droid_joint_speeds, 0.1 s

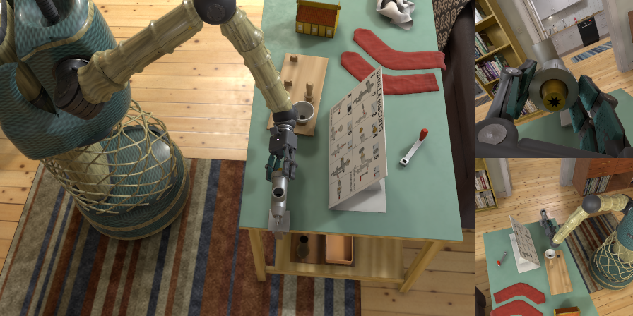R joints 121 1 -15 105 -74 -82 21, 611 -573 125, -36 -93 0, -71 27 -65, 55. Torso joints 491. Base. Camera 416 -1280 1489, 5 51 -86, 97 -25 -9

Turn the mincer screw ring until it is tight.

[-0.05, -0.16, -0.15, -0.02, 0.16, 0.15, 1.63, 0.59, -0.007, 0.000, 0.000, 0.00]
